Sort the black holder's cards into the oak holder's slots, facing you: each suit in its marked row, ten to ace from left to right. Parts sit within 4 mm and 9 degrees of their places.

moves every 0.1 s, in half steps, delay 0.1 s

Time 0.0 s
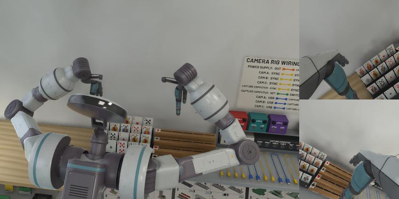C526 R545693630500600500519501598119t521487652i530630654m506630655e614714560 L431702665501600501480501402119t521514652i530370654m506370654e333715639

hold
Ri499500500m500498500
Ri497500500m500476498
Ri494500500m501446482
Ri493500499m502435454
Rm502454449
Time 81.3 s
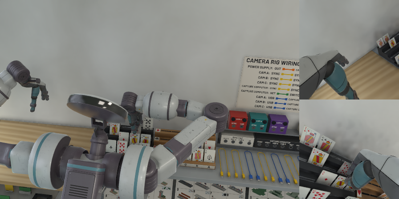C526 R487748656505600493534505594002t521541653i524574655m509554593e586690599 L359702646500600501480501402119t521514652i530370654m506370654e279709557

R498522494
hold
hold
hold
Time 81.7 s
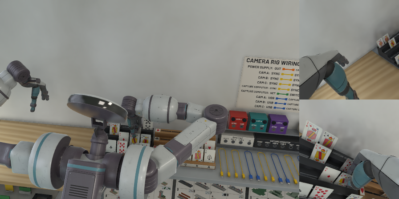C526 R487752655505600493534505594002t521541653i524574655m509554593e586693599 L359702646500600501480501402119t521514652i530370654m506370654e279709557

R501504497t500503500i500498500
R501508496t500506500i500494500
R498510494t500506500
R499506496t500506500i501494500
Rt500505500i501495500
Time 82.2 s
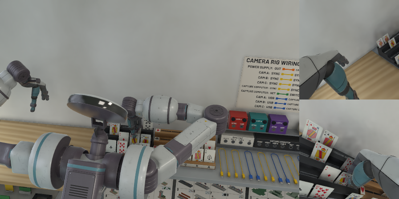C526 R487753654505600493534505594000t521546654i524570655m509554593e587694599 L359702646500600501480501402119t521514652i530370654m506370654e279709557

Rt501503499i501496499
Rt500503498i500495498m500500497
Rt500505499i500495499m500500496
R501492502t500505499m500500496
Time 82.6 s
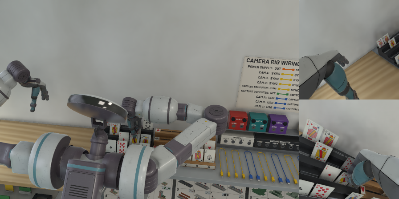C526 R487753654505600493534505594000t521549653i525566655m509554592e587694599 L359702646500600501480501402119t521514652i530370654m506370654e279709557

R500480506m500500497
R502458512i501495499e494470496
R502440518e492466496
R503418527e490458495
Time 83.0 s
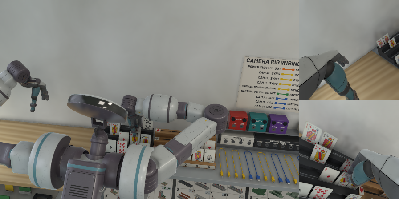C526 R487749655505600493534505594000t521550653i525567656m509554587e586691599 L359702646500600501480501402119t521514652i530370654m506370654e279709557

R506410530498500501500
R515414527
R528426520498500501500
R551444513496500499500
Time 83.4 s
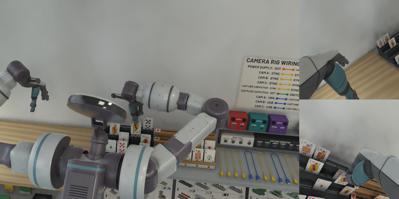C526 R489732661505600492534506594000t521549654i525565655m509554587e585683597 L359702646501600501480501402119t521514652i530370654m506370654e279709557

R572460507494500500500
R592482499494500502500
R605496492494500502500e561520429
R607512487494502500500e561522425
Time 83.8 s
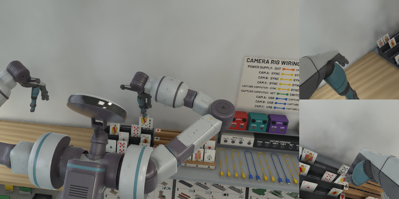C526 R502723662505599489534509594000t521549654i525565655m509554587e592683589 L359702646501600501480501402119t521514652i530370654m506370654e279709557

R606524483494502500500e555530426
R601534481494500500500e553534425
R598544478492500501500
R591548476494500500500
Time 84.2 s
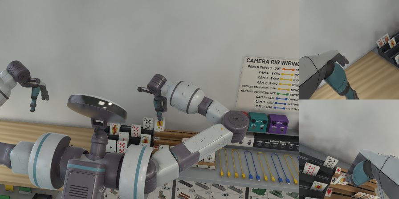C526 R525727659504599484534513593000t521549654i525565655m509554587e605689573 L359702646501600501480501402119t521514652i530370654m506370654e279709557

R583554476496500499500t502505499i500497499m500500499
R566554478
R550552479498500501500
R532546481
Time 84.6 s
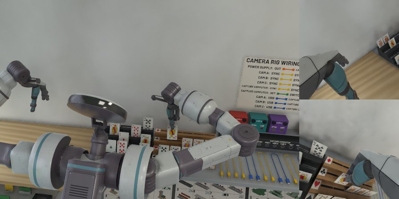C526 R542738654504598481534517592000t521549654i525565655m509554586e613698559 L359702646501600501480501402119t521514652i530370654m506370654e279709557

R520540485
R509530490
R503518495
R499508498
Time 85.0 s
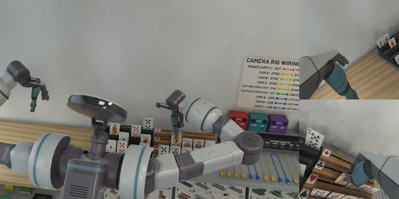C526 R547746650503598480534517592000t521549654i525565655m509554586e615702552 L359702646501600501480501402119t521514652i530370654m506370654e279709557

hold
hold
hold
R500502500497502503500e498492501
R500504500495502504500
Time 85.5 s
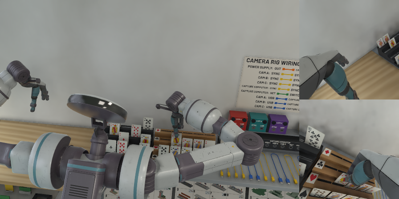C526 R547747650503598480534517592000t521549654i525565655m509554586e616703552 L359702646500600501480501402119t521514652i530370654m506370654e279709557

R500508500497500503500
R499514498
R500518494
R499520492
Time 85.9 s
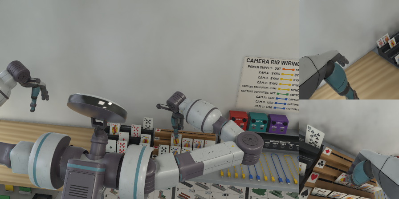C526 R547749650501598478534520592000t521549654i525565655m509554586e616702552 L359702646500600501480501402119t521514652i530370654m506370654e279709557

R500522494
R501520496
hold
R499502498
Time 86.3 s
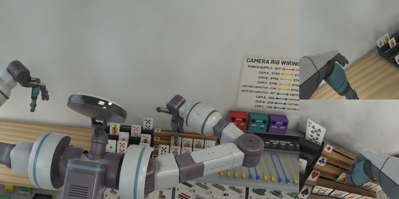C526 R547753649501598478534520592000t521549654i525565655m509554586e616704551 L359702646501600501480501402119t521514652i530370654m506370654e279709557

hold
hold
R500502500t501504499i500498500
R500504500t500502500i500499500
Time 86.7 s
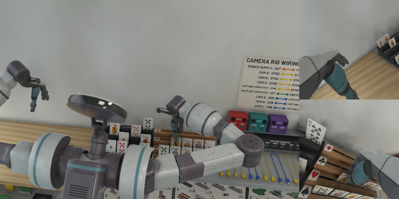C526 R547754648501598478534520592000t521549654i525565655m509554586e616704551 L359702646500600501480501402119t521514652i530370654m506370654e279709557

Rt500499500i500499500
Ri500501500
Rt500499500
Rt501499500
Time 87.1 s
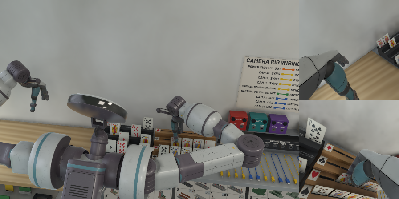C526 R547754648501598478534520592000t521547654i525564655m509554586e616704551 L359702646500600501480501402119t521514652i530370654m506370654e279709557

R500498500t501497499i499506501
R498494501t501495499i498512501m500500502
R499484504t501492499i499511499m500500504
R499476509t500495499i499511499m500500505
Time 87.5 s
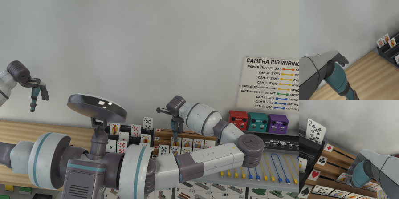C526 R546753648501598478534520592000t521542654i524570656m509554587e616704551 L359702646500600501480501402119t521514652i530370654m506370654e279709557

R487466511t500499500i500504500m500500504
R468460511t500502500
R439460512e479472551
R415464510502500499500m500500501e471464565
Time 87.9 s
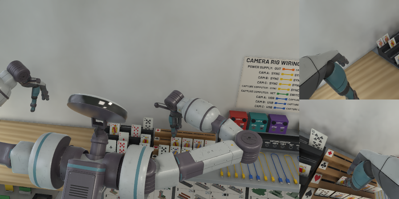C526 R542746650501598478534520592004t522540653i524576655m509554592e615702555 L359702646500600501480501402119t521514652i530370654m506370654e279709557

R394470506506500498500t500501500
R387476502508500497500
R386486498508500497500
R386492498508500497500e448468583
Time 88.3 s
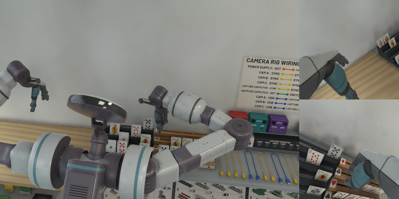C526 R520740652502598482535516593003t522541653i524575655m509554593e607695570 L359702646500600501480501402119t521514652i530370654m506370654e279709557

R385498496508498497500e441468583
R384502495508498497500e434472586
R386510492508500499500e427480586
R387516491508500499500e422480583
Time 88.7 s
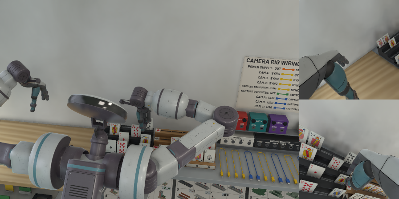C526 R496740651504599488534510593003t522541653i524575655m509554593e595689588 L359702646500600501480501402119t521514652i530370654m506370654e279709558

R394528487508500497500
R402536484506500498500
R424548481
R449556481
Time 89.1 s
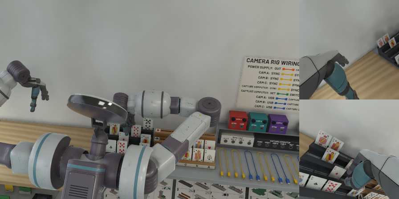C526 R475746648506600493535505594003t522541653i524575655m509554593e578686605 L359702646500600501480501402119t521514652i530370654m506370654e279709558

R475556483501498502500
R490548484
R499534490
R500520494
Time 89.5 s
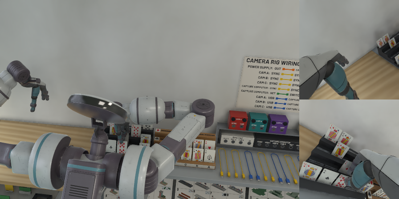C526 R470757644505600493534505594003t522541653i524575655m509554593e573692611 L359702646500600501480501402119t521514652i530370654m506370654e279709558

R499510496
hold
R500500500
hold
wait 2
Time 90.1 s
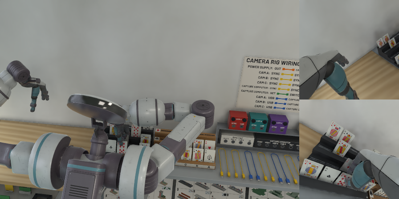C526 R470759644505600493534505594003t522541653i524575655m509554593e573693612 L359702646500600501480501402119t521514652i530370654m506370654e279709558

R499504498t500503500i500496500
R501506496t500505500i500494500
R501508496i501494500
Rt500504500i501494500
R499502498t500504500i501494500
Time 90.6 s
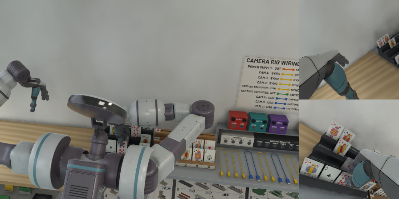C526 R470760643505600493534505594000t522545653i524570655m509554593e573694612 L359702646500600501480501402119t521514652i530370654m506370654e279709558

Rt499504500
Rt499504500
Rt500503499i500496499m500500499
R501492502t501503498m500500497
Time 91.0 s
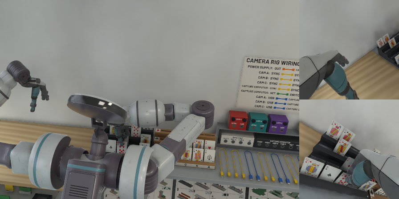C526 R470760643505600493534505594000t521548654i525565655m509554593e573694612 L359702646500600501480501402119t521514652i530370654m506370654e279709558

R500480506m500500496
R503460514i500498499m500500496e501470491
R502442518e501438483
R504422524e500418475
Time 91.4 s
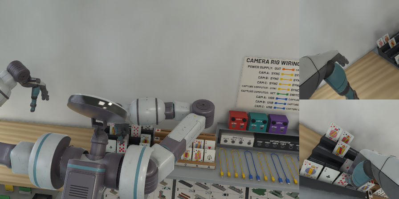C526 R470756644505600493534505594000t521548653i525564655m509554589e573691611 L359702646500600501480501402119t521514652i530370654m506370654e279709557

R510412528m500500498e501428472
R525412530498502501500
R544420530496502501500
R566432528494500502500
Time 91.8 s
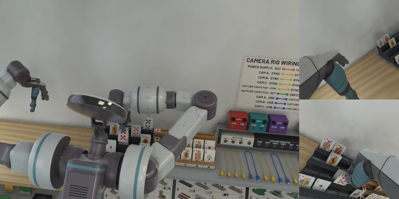C526 R472739650505600492534505594000t521548653i525565655m509554586e574678605 L359702646501600501480501402119t521514652i530370654m506370654e279709557

R584444524494500500500
R597462520494500500500
R603476516494500500500e564510434
R608492512492500503500
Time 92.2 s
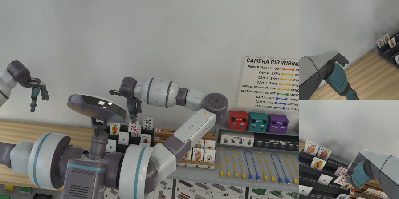C526 R488727655505599488534510593000t521548653i525565655m509554586e585677595 L359702646501600501480501402119t521514652i530370654m506370654e279709557

R608502508494502502500
R607516504494502500500
R601528500494500500500
R591542495496500499500e549536437
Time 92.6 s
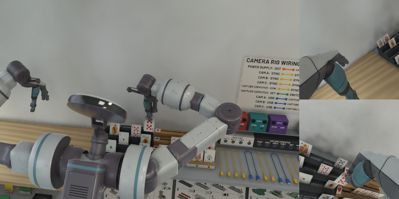C526 R511727657503599483535515593000t521548653i525565655m509554586e598683581 L359702646501600501480501402119t521514652i530370654m506370654e279709557

R581554490496500499500e545536439
R561558486e534534451
R541558484
R521550487t502503500
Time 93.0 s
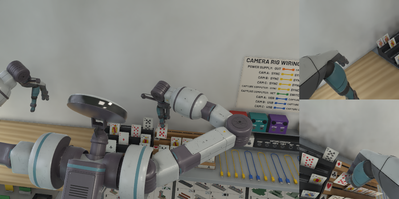C526 R528737655503598480534518592000t521548653i525565655m509554586e607691568 L359702646501600501480501402119t521514652i530370654m506370654e279709557

R511542488
R503530491
R500518494
R499508498
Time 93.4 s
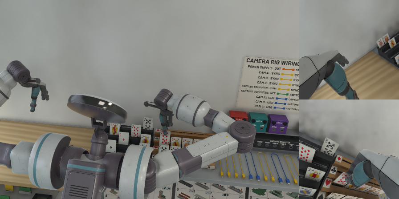C526 R531746652503598480535518592000t522548653i525565655m509554586e610696565 L359702646501600501480501402119t521514652i530370654m506370654e279709557

hold
hold
hold
R499504498500494500500
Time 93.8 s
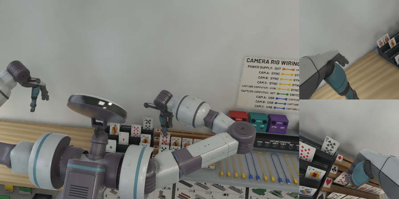C526 R531747652503598480535517592000t522548653i525565655m509554586e610696565 L359702646500600501480501402119t521514652i530370654m506370654e279709557

R501508497499490498500
R501512496
R499514496
R498518494
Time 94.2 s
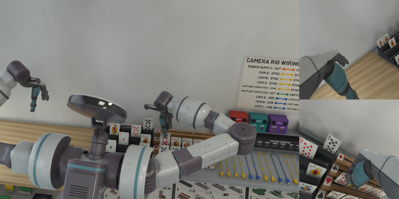C526 R531749651505598480531518594000t522548653i525565655m509554586e611697564 L359702646500600501480501402119t521514652i530370654m506370654e279709557

R500520494
R500520494
R500518494
R499512496
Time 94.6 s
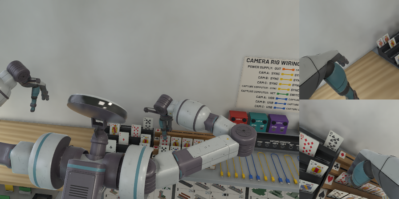C526 R531753650505598480531517594000t522548653i525565655m509554586e611699563 L359702646500600501480501402119t521514652i530370654m506370654e279709557

hold
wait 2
Rt500501500i500499500
R500502500t499500500i500499500
Rt500499500i500500499
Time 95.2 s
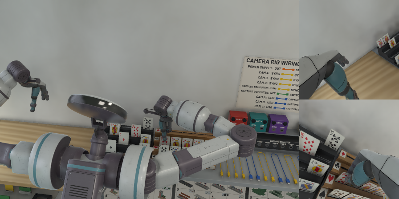C526 R531754650505598480531517594000t522548653i525566655m509554586e611700563 L359702646500600501480501402119t521514652i530370654m506370654e279709557

Ri500501500
Rt501499500i500502500
Rt501499500i500502500
R500498500t500495500i499505500
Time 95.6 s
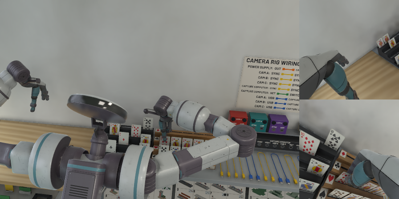C526 R531754650505598480531517594000t522547654i525567655m509554586e611700563 L359702646500600501480501402119t521514652i530370654m506370654e279709557

R501494502t500494500i499507500m500500503
R501484504t499496500i499506500m500500505e499486498
R499474509m500500505
R489458512
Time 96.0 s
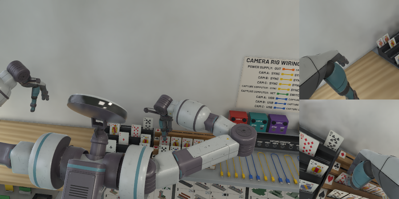C526 R531752650505598480531517594002t522541654i524574655m509554590e611699563 L359702646500600501480501402119t521514652i530370654m506370654e279709557

R473448515i500501500m500501502
R448446515502500499500
R420452514e460460564
R399466508504500499500e451458573
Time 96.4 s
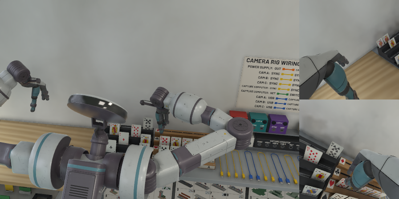C526 R523742653505598481531517594003t521541653i524575655m509555592e608694569 L359702646500600501480501402119t521514652i530370654m506370654e279709557

R389478503506502498500e441462581
R386490498506502500500e440470579
R385496496508502499500e434470579
R386504494508502499500e429474579
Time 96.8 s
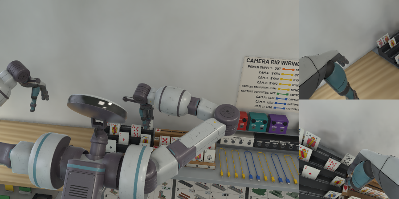C526 R500738654505599485532513594003t521541654i524575655m509555593e596686585 L359702646500600501480501402119t521514652i530370654m506370654e279709558

R386512492508502499500e421478579
R387518490506502500500
R391528488506502500500
R396536486506500500500
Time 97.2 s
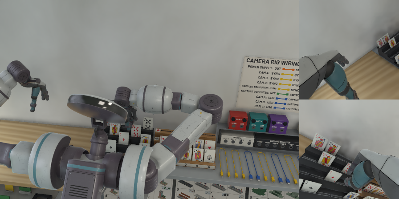C526 R476741652506599490534507594003t521541654i524575655m509555593e579681602 L359702646500600501480501402119t521514652i530370654m506370654e279709557

R404542484504500501500
R420548481503500501500e427508552
R439552482
R463550483
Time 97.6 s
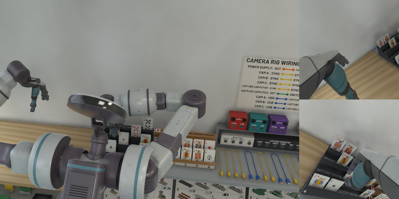C526 R458750649506600493534505594003t521541654i524575655m509555593e562682616 L359702646500600501480501402119t521514652i530370654m506370654e279709557

R480544486
R494532489
R500520494
hold
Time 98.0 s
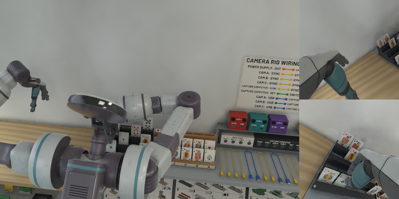C526 R454758646506600493534505594003t521541654i524575655m509555593e556686620 L359702646500600501480501402119t521514652i530370654m506370654e279709557

R499502498
hold
hold
R499504498t500503500i500498500
R499508496t500506500i500495500
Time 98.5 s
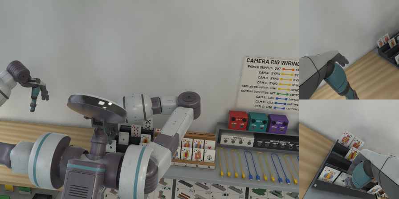C526 R454759646505600493534505594003t521541654i524575655m509555593e556686620 L359702646500600501480501402119t521514652i530370654m506370654e279709557

R499508496t500506500
R499506496t500506500i501495500
Rt500505500i501495500
Rt500504500i501495500
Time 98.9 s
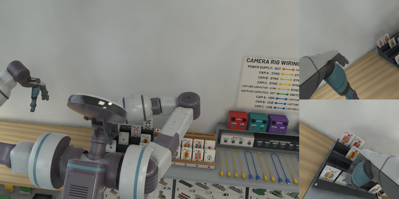C526 R454760645505600493534505594000t521548654i524570655m509555593e556687621 L359702646500600501480501402119t521514652i530370654m506370654e279709557

Rt500504499i500496499m500500499
R501498502m500499497
R501490504t501505498i501495498m500499496
R503478508i501495499m500500496
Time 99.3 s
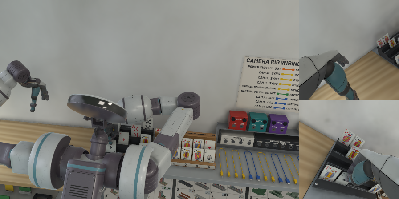C526 R454760645505600493534505594000t521550654i525567655m509555591e556687621 L359702646500600501480501402119t521514652i530370654m506370654e279709557

R503454514m500500497
R503434520
R511418526e514456478
R524414528e524456471
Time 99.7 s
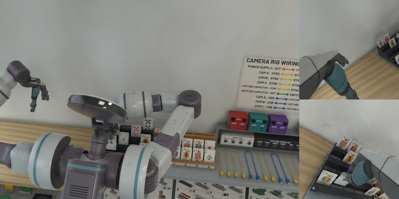C526 R454751648505600493534505594000t521551653i525567656m509554587e557683619 L359702646500600501480501402119t521514652i530370654m506370654e279709557

R549416528500502500500e544464460
R574428526e563476449
R592440522498500501500
R603452518496500501500
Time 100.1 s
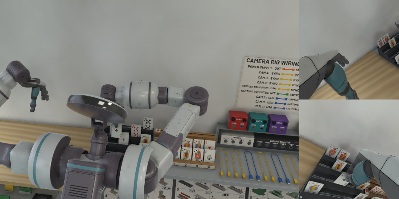C526 R463735654505600493534505594000t521550653i525567656m509554587e566676611 L359702646501600501480501402119t521514652i530370654m506370654e279709557

R608466514
R612474513496500501500
R614480512496500499500e577516428
R615486510e572516425
